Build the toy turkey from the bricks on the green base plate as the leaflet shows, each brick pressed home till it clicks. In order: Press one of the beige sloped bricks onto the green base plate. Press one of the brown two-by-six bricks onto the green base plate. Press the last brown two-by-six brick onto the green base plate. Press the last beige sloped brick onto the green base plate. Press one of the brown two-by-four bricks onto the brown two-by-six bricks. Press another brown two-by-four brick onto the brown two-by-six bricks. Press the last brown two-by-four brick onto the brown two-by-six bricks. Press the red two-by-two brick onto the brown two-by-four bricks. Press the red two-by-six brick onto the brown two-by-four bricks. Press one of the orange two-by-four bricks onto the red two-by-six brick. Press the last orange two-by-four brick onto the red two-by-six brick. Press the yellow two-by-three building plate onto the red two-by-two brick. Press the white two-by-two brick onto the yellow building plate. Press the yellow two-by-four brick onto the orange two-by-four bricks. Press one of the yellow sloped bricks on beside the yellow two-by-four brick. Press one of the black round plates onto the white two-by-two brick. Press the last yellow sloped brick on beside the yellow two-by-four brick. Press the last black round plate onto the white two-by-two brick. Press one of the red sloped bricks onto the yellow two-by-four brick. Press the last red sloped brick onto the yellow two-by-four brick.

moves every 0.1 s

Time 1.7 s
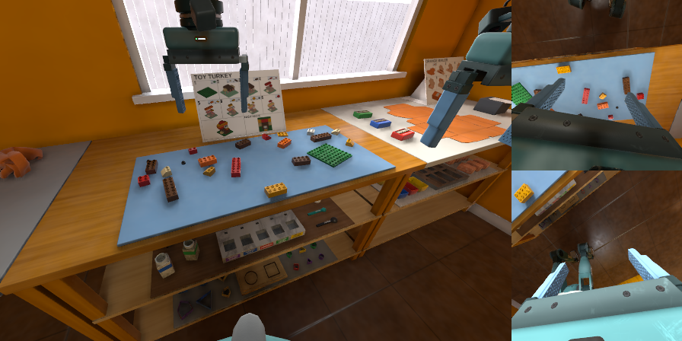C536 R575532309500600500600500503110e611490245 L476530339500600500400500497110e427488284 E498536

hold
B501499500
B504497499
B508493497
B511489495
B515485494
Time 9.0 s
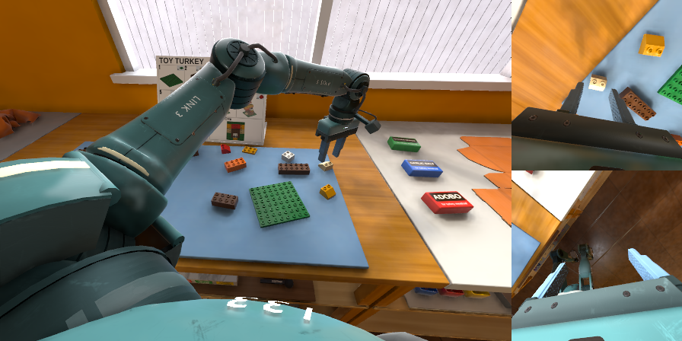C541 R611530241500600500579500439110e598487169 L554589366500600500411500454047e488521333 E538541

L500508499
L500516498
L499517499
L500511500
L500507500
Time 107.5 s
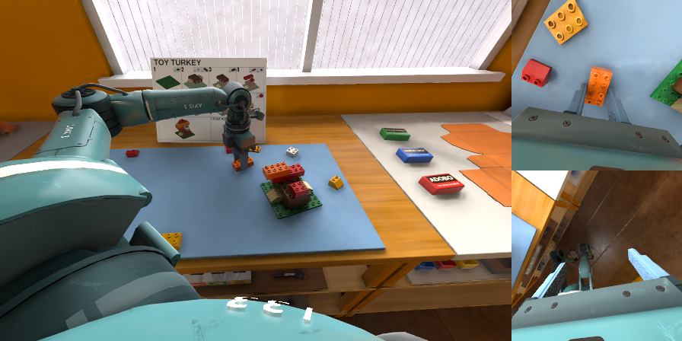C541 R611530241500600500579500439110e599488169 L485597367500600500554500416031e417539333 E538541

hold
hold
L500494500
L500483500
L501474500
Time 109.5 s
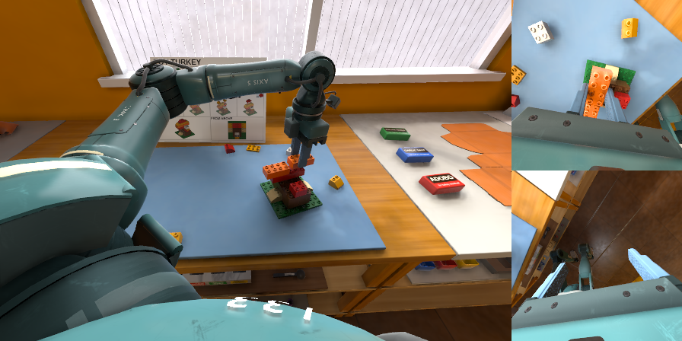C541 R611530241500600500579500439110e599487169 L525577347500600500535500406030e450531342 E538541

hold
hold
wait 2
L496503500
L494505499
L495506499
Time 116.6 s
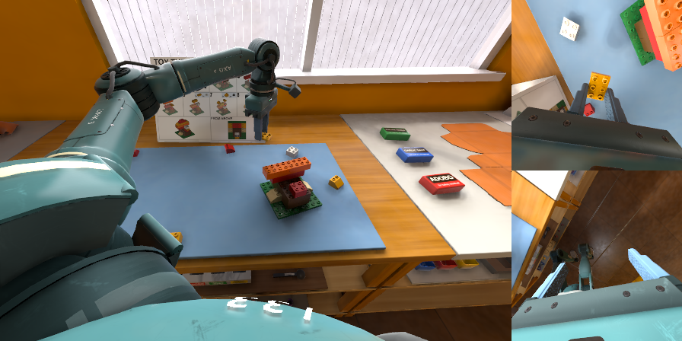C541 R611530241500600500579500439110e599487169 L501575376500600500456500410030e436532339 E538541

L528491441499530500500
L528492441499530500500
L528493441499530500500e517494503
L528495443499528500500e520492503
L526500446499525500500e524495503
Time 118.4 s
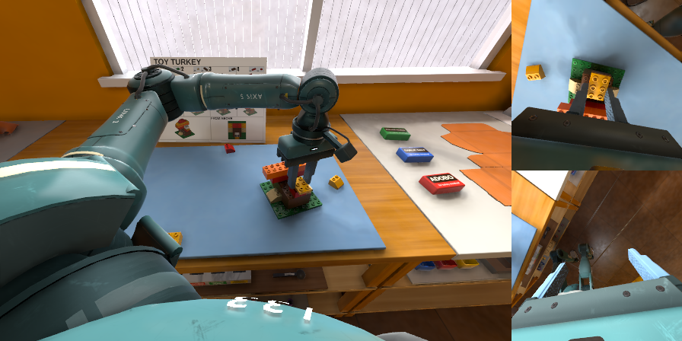C541 R611529241500600500579500439110e598487169 L523581329500600500406500466030e449533342 E538541

L500504500
L501501499
L503502499
L502507499
L500512499
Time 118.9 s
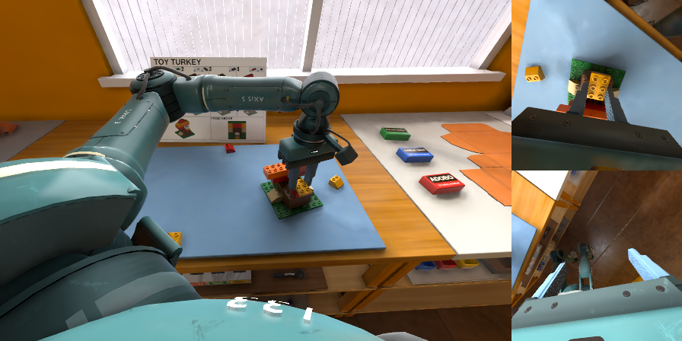C541 R611529241500600500579500439110e599487169 L523582329500600500406500465030e449534342 E538541

L500512500
L500510500499500501500
L500506500
L500501500
hold
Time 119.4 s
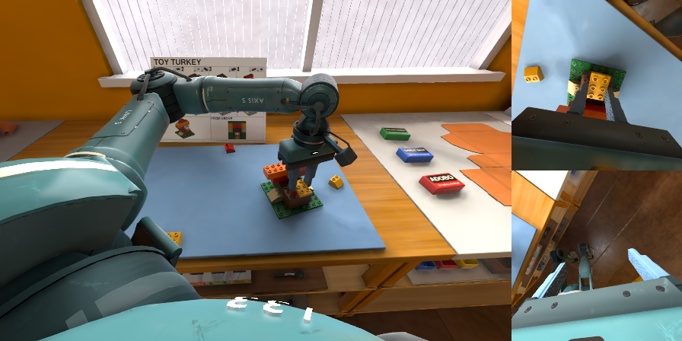C541 R611530241500600500579500439110e599488169 L523582329500600500406500465030e449534342 E538541

hold
hold
hold
L500500499500500500517
L500499499
L500489500
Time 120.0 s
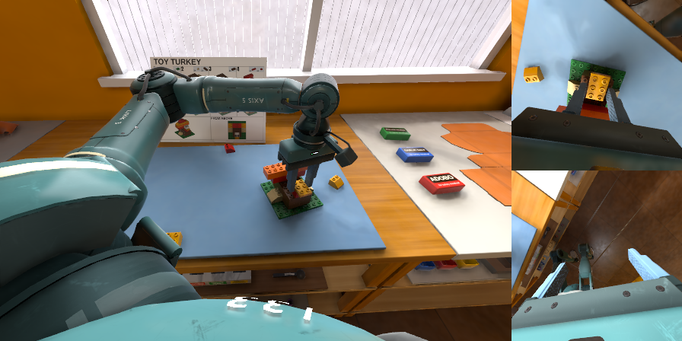C541 R611529241500600500579500439110e598487169 L523582329500600500406500465042e449534342 E538541

L500478501
L500472504
L501472511500499500500
L503481527500495500500
L505492543500490500500
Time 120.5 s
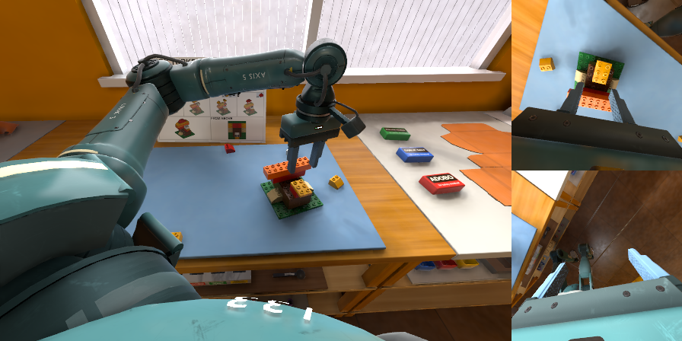C541 R611529241500600500579500439110e598487169 L524570334500600500407500463047e450529341 E538541

L506502555500485500500e505498500
L506509561500482501500
L506512563500480500500
L506514563501480500500
L505517559501481500500
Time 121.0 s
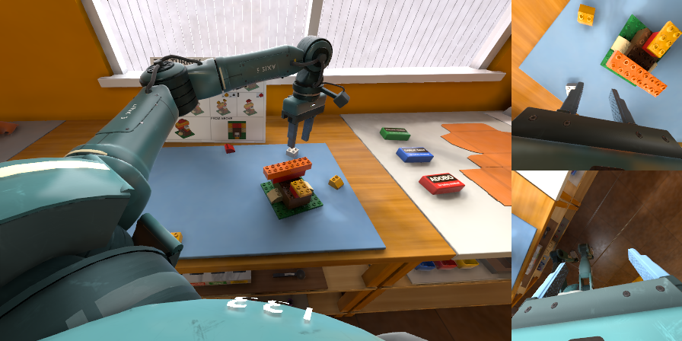C541 R611529241500600500579500439110e599487169 L527574366500600499424499435047e457530342 E538541

L505520553501483500500
L504525539501489500500
L502528525502494500500
L501525512
L501518504501500500500
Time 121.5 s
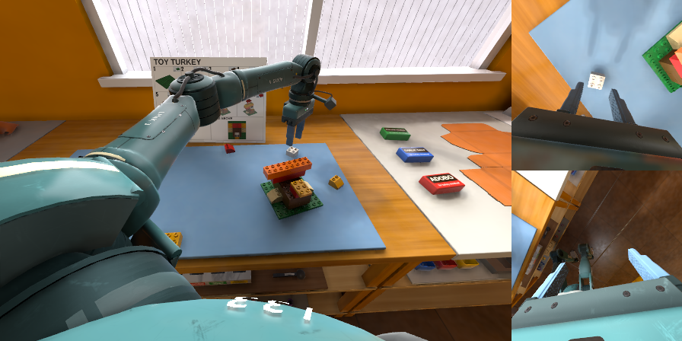C541 R611529241500600500579500439110e598487169 L529586384500600500437500422047e467535341 E538541

L501510500
hold
hold
hold
hold
L499509500
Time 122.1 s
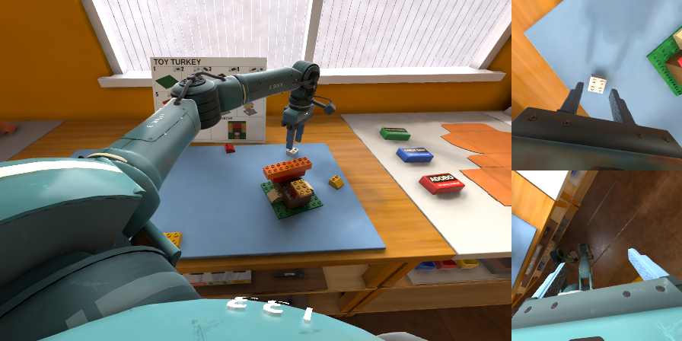C541 R611529241500600500579500439110e599487169 L529588384500600500437500422047e467536341 E538541

L499518500
L499519500
L500513500
L500507500
L500505500
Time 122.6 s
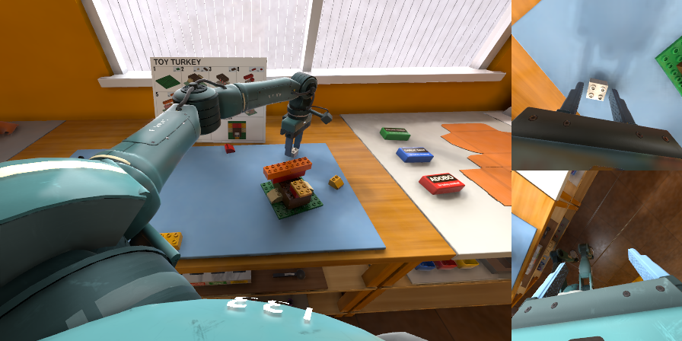C541 R611530241500600500579500439110e599487169 L529595384500600500437500422047e467540341 E538541

L500503500
hold
hold
L500500500500500500460
L500500500500500500460
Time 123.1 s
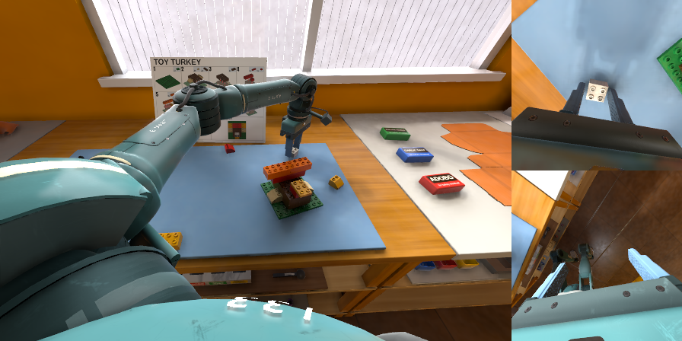C541 R611530241500600500579500439110e599487169 L529597384500600500437500422038e467540341 E538541

L500500500500500500460
L500500500500500500467
hold
hold
L500498500
L500492500
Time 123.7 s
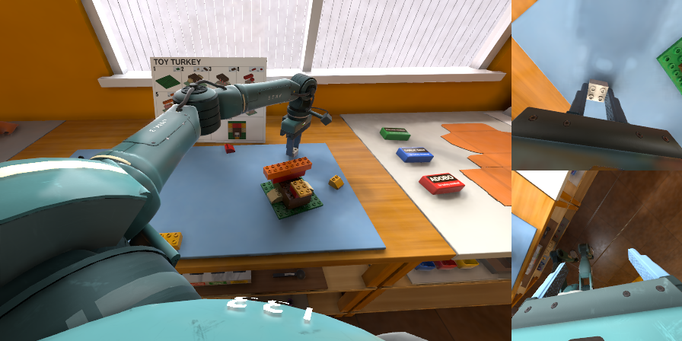C541 R611530241500600500579500439110e599487169 L528596384500600500437500422030e467540341 E538541

L500485500
L500483500
L500484500
L500490500
hold
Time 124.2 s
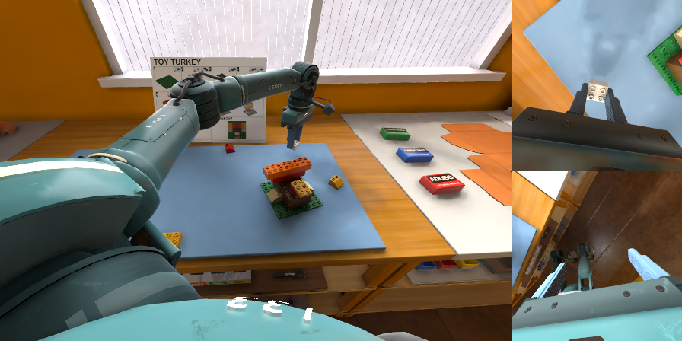C541 R611530241500600500579500439110e599487169 L528589384500600500437500422030e467537341 E538541

hold
hold
B500498503
B500493511
B499486523
B498479535
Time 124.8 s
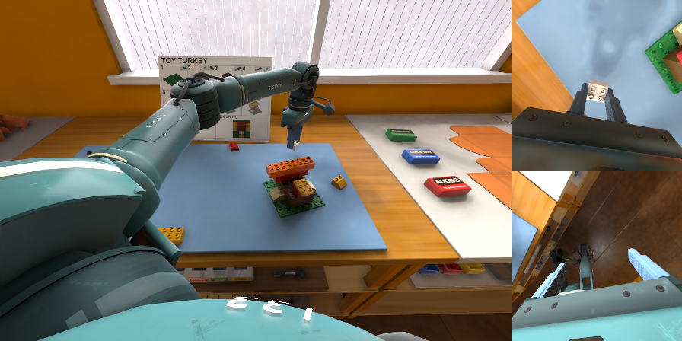C541 R611529241500600500579500439110e597487168 L528589384500600500437500422030e468537342 E538541

B498473545
B498469551
B498467555
B498467556
B498468555
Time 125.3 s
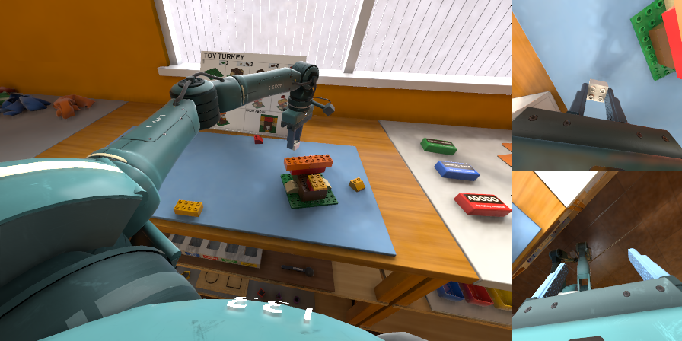C541 R611530241500600500579500439110e596487168 L528589384500600500437500422030e468537343 E538541

B499471549
B499475542
B499481532
B499488521
hold
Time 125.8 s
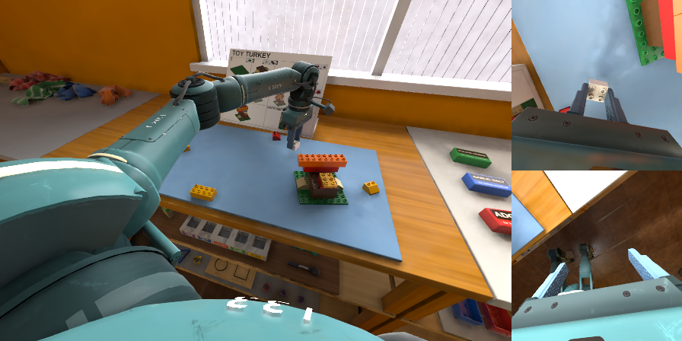C541 R611530241500600500579500439110e598487169 L528589384500600500437500422030e467537341 E538541

hold
hold
hold
hold
L500492500
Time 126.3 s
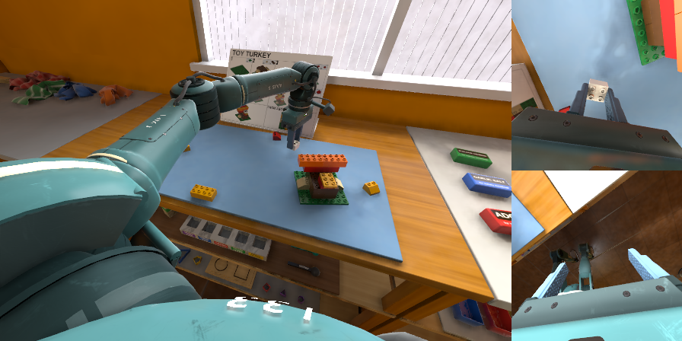C541 R611530241500600500579500439110e599487169 L528589384500600500437500422030e467537341 E538541

L500482499
L502472495500501500500
L504468488500503500500
L508470476500511500500
L511475465500520500500
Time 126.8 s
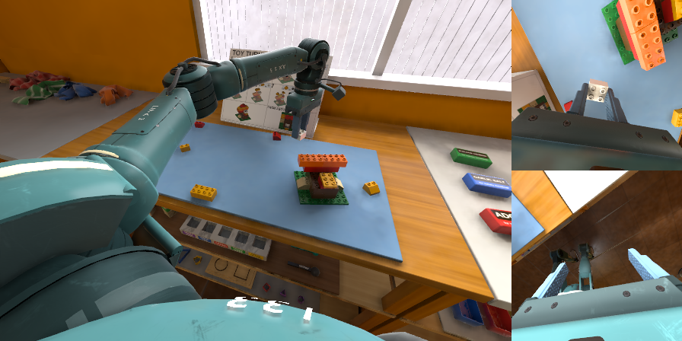C541 R611530241500600500579500439110e599487169 L530575378500600500432500427030e465531341 E538541

L514481454499528500500
L515485447499532500500
L516488444499534500500
L517490444499534500500
L516495448499530500500
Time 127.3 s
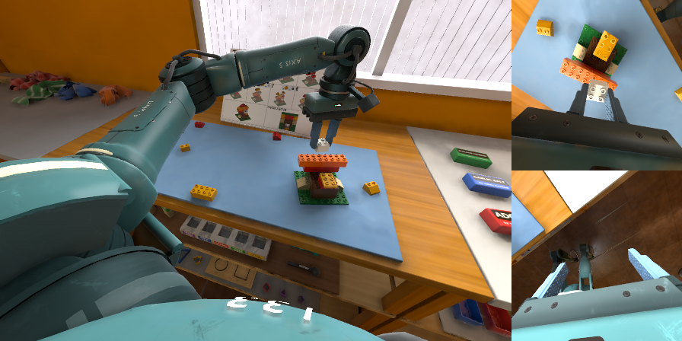C541 R611530241500600500579500439110e599487169 L539567348500600500402500482030e465528341 E538541

L514501455499525500500
L510511467499516500500
L506519480499507500500
L502520491
L501515497
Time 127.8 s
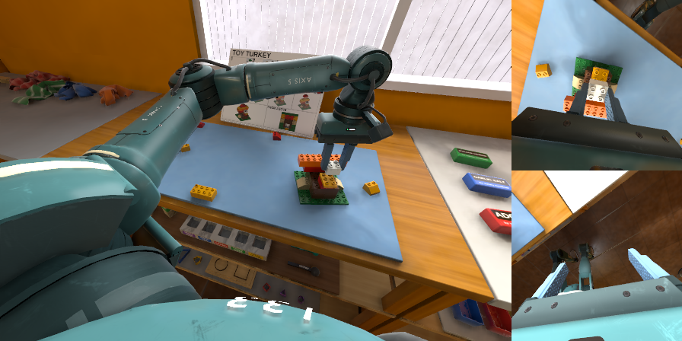C541 R611530241500600500579500439110e599487169 L543574335500600499400500502030e469531340 E538541

L500508500
L500503501
hold
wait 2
L499504501501500500500
L498508501
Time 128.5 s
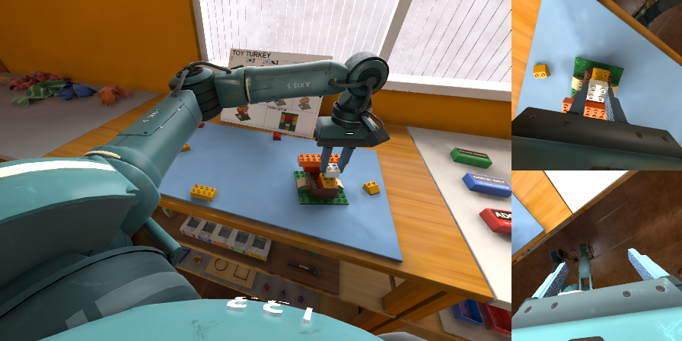C541 R611530241500600500579500439110e599487169 L543576336500600500400500502030e468532341 E538541

L498508500
L499505500
L499502499
L498502498
L498507499
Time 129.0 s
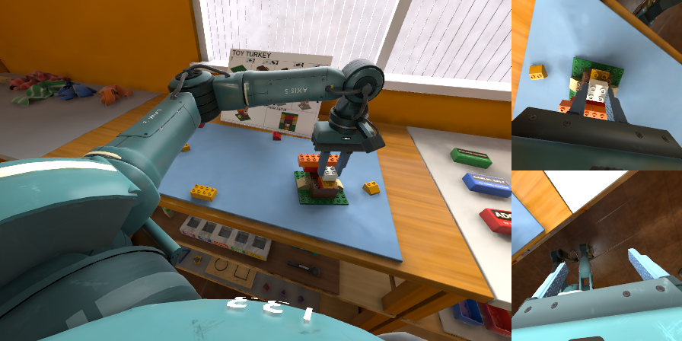C541 R611530241500600500579500439110e598487169 L542578336500600500400500502030e467533341 E538541

L499512500
L500512500
hold
L500506500
L500502500
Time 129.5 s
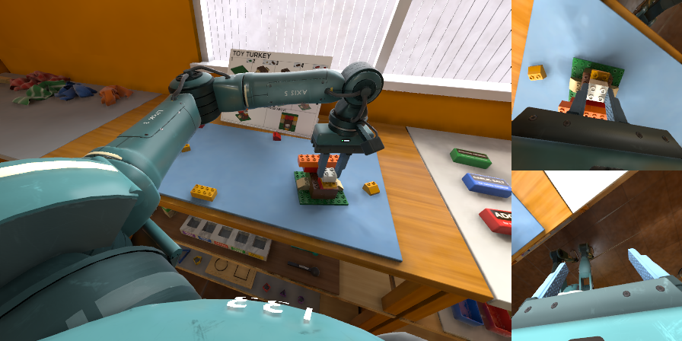C541 R611530242500600500579500439110e599488169 L542579336500600501400500502030e467534341 E538541

L500501500
hold
hold
L500501500500499500518
L500499500
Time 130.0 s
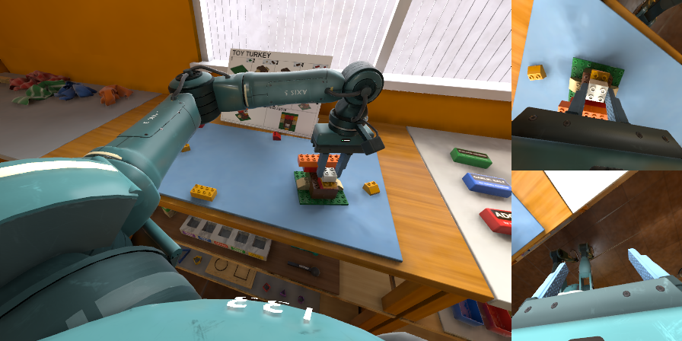C541 R611529241500600500579500439110e599487169 L542579335500600501400500501033e467533341 E538541

L500489500499500500500
L499478500
L494477500
L486481500500498500500
L469491501500491500500e470495503
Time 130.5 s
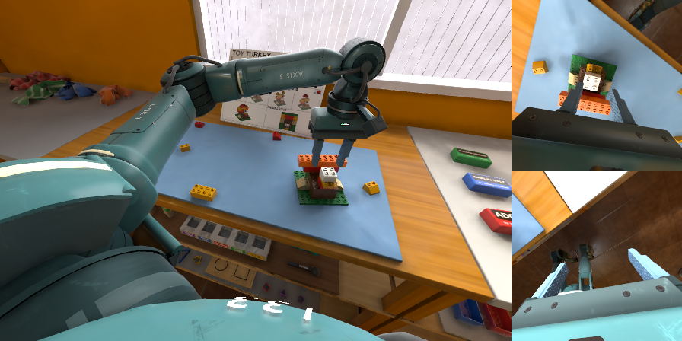C541 R611530241500600500579500439110e598487169 L537570335500600500400500499048e465530341 E538541

L451501500500482500500e451500503
L441509500500473500500e441504500
L438512500500468500500
L437514500500465501500
L436514500499464501500
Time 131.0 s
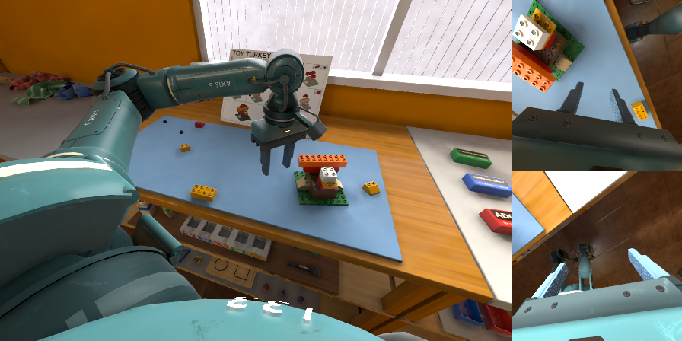C541 R611530241500600500579500439110e599488169 L506575336500600501415500447048e435532339 E538541

L436514500499465501500
L436514500500465501500
L437514500500465500500
L439514500500466500500
L446514500500475501500
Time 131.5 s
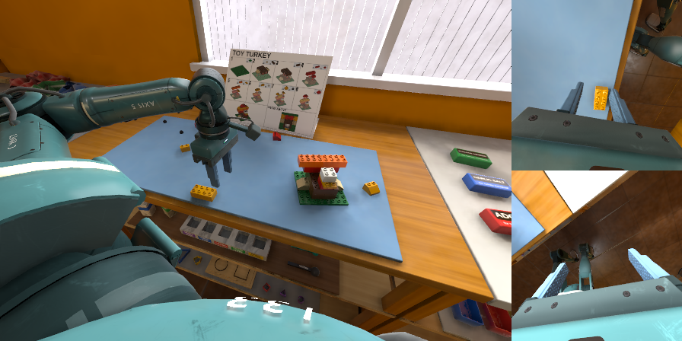C541 R611530241500600500579500439110e599488169 L472583336500600500462501407048e402537321 E538541

L457514500500485501500
L473513500500493501500
L487511500
L496507500
L499503500500500500500
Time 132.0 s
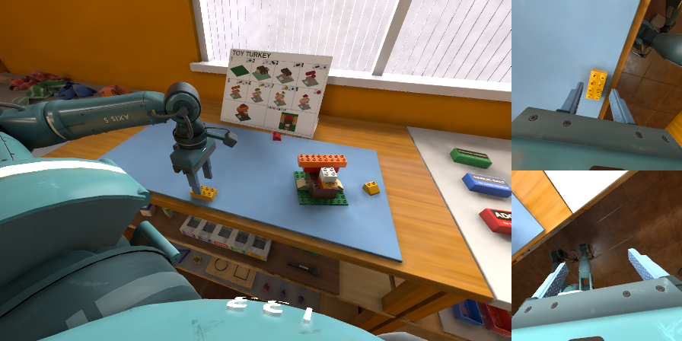C541 R611530241500600500579500439110e599487169 L462588336500600500471500404048e392537310 E538541

hold
hold
hold
L498508501
L495517503
L496519502
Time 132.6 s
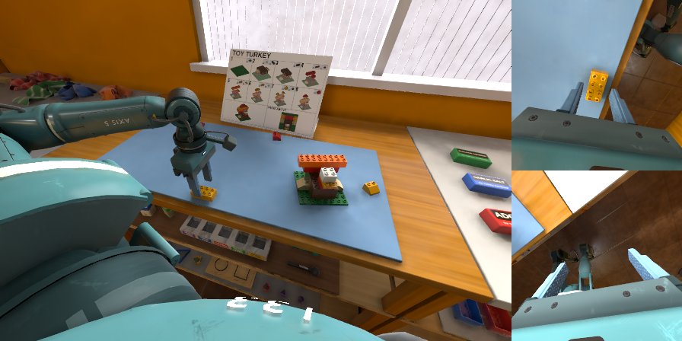C541 R611530241500600500579500439110e599487169 L461592336500600500471500404048e391537309 E538541

L498516501
L500511500
L500507500
hold
hold
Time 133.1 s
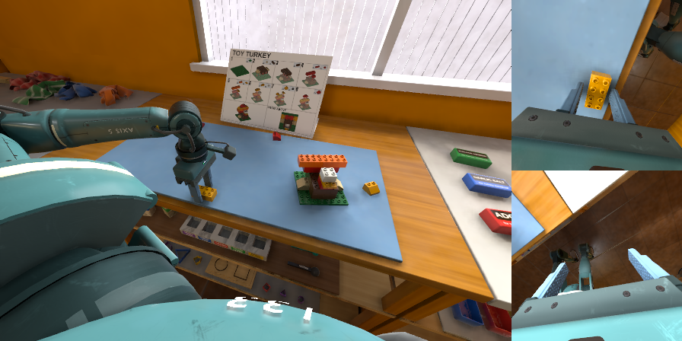C541 R611530241500600500579500439110e599487169 L461597336500600500471500404048e391537309 E538541

hold
hold
hold
L499500500
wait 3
L500500500499500500460
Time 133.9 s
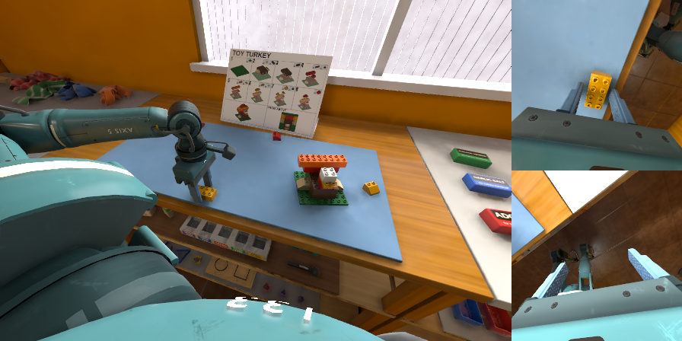C541 R611530241500600500579500439110e599487169 L461597337500600500471500404048e391537309 E538541

L500500500499500500460
L500500500500501500460
L500500500500500500467
L500500500500500500500
hold
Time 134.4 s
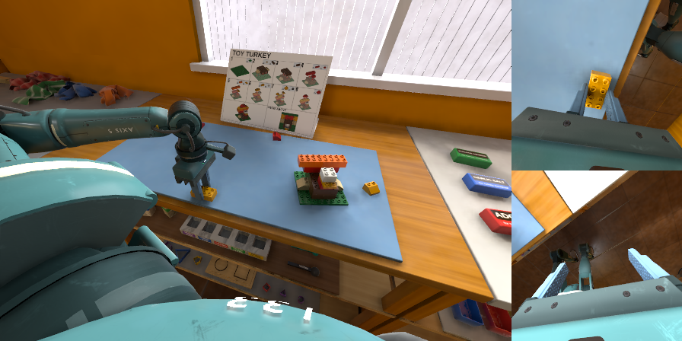C541 R611530241500600500579500439110e599487169 L461597337500600500471500404030e391537309 E538541

L500494500
L500483500
L503473501
L509466502
L524467505500498500500
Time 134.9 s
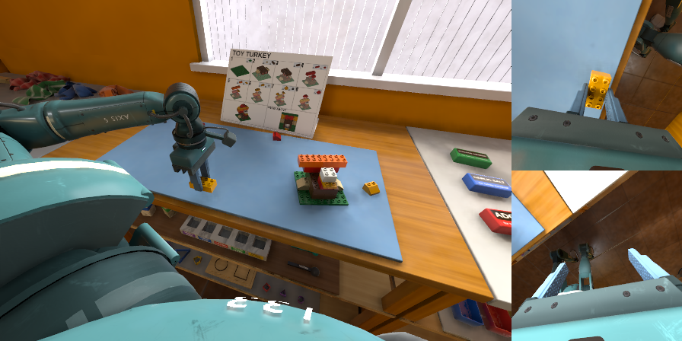C541 R611530241500600500579500439110e599487169 L462587337500600500471500404030e392537310 E538541

L544473508500496500500
Re500501500 L558480511500495500500e551494549
L564485512500494500500e557490545
L566487512501493500500
L567488512500492500500
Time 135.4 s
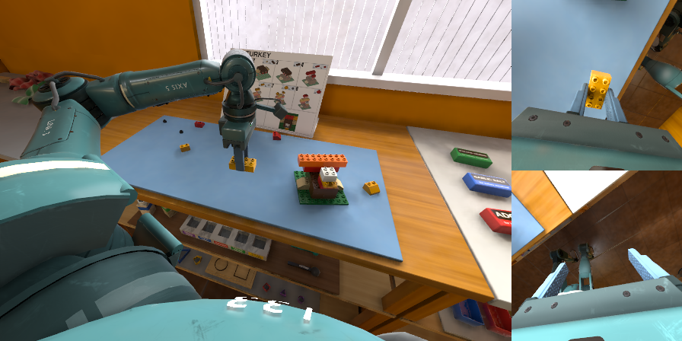C541 R611529241500600500579500439110e599487169 L492575342499600500481499402030e418533333 E538541

L566488512500492499500
L566489512501493499500
L566490513501493499500
L566490513501493499500
L559495511501494499500
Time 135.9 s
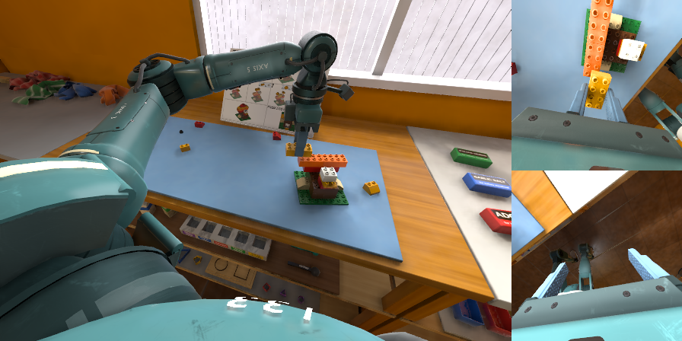C541 R611529241500600500579500439110e598487169 L527569349499600499494499400030e454529341 E538541

L548502509501496499500
L532509507
L516514505
L504513503500500500500
hold
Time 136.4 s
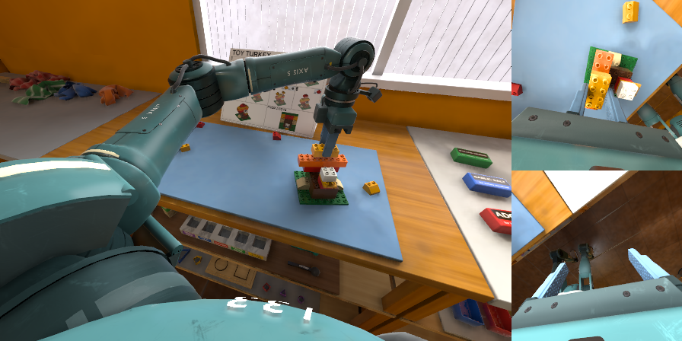C541 R611529241500600500579500439110e599487169 L542573351500600500498500400030e469530340 E538541

hold
hold
hold
hold
L500503500500500499500
L500506500
